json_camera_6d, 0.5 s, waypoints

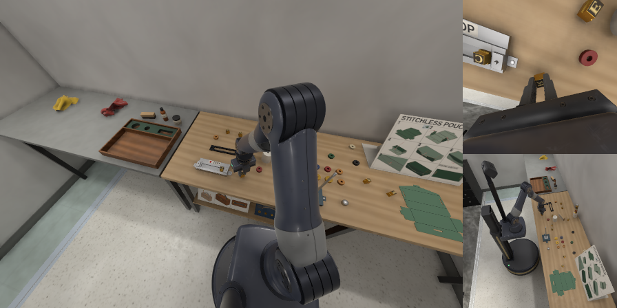R 55 98 799, 0 60 80, 93 -29 22, 17. Base. Camera 745, 0 -60 -80
{"arm": {"position": [0.055, 0.098, 0.799], "rotation": [-0.360, -0.748, 0.558, 0.933, -0.288, 0.217], "gripper": 0.017}, "base": [0.000, 0.000, 0.000]}

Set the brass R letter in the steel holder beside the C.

{"arm": {"position": [-0.036, 0.041, 0.770], "rotation": [-0.812, -0.467, 0.349, 0.583, -0.652, 0.485], "gripper": 0.000}, "base": [0.000, 0.000, 0.000]}
